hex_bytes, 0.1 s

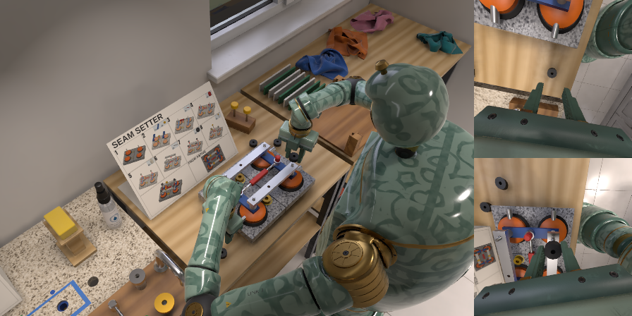R 204 944 798, 0 100 0, 87 0 -49, 31. L -21 983 536, 0 100 0, 72 0 -70, 38. Base. Camera 1123, 2 77 64, 100 -2 0

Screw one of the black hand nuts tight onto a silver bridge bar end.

8007FD84B8087FB801C5E800800800800800800A7F800800800
